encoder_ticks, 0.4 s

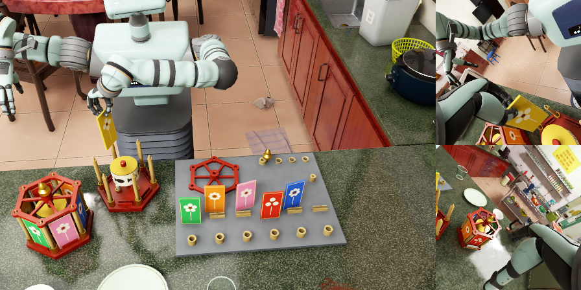R joints 146 117 -93 129 -113 105 -170, 387 -341 354, 0 0 -100, 100 0 0, 81, tips 13 -10 103, 18 89 104, 3 90 105. L joints 116 34 -65 85 154 -87 -13, 410 -98 311, 0 0 -100, 46 89 0, 2, tips 14 -34 103, 18 -48 104, 3 -48 103. Torso joints 175. Base. Camera 1349 159 1036, -73 6 -68, 8 100 0
3707,3380,985,3521,762,3238,110,81,13,-10,103,18,89,104,3,90,105,3365,2439,1306,3020,3803,1058,1897,2,14,-34,103,18,-48,104,3,-48,103,175,0,0,2048

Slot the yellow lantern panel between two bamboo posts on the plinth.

3708,3378,987,3521,763,3239,111,81,13,-10,103,18,89,104,3,90,105,3353,2335,1344,2951,3778,1024,1890,0,14,-38,101,18,-46,103,3,-46,103,175,0,0,2048
